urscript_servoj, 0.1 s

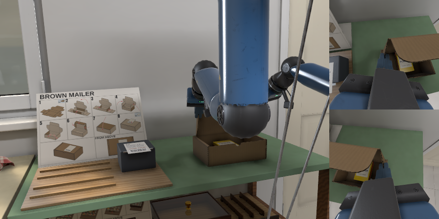R joints -13 -10 119 1 -64 -6, 515 -115 180, 69 17 -70, 30 -95 6, 2. L joints -10 -10 119 3 -64 -9, 518 124 180, 69 -18 -70, -30 -95 -6, 2. Torso joints 746. Base. Camera -428 517 376, 95 -27 -17, -28 -96 -4
servoj([-0.2202, -0.1666, 2.0760, 0.0164, -1.1187, -0.1122]) # right
rq_move(249) # right
servoj([-0.1827, -0.1661, 2.0745, 0.0525, -1.1149, -0.1565]) # left
rq_move(249) # left
set_torso([0.746])
set_base([0.000, 0.000, 0.0000])

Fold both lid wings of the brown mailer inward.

servoj([-0.3821, -0.2234, 2.0536, -0.2950, -0.9994, 0.3478]) # right
rq_move(255) # right
servoj([-0.3501, -0.2312, 2.0578, -0.2729, -0.9792, 0.3131]) # left
rq_move(254) # left
set_base([0.000, 0.000, 0.0005])
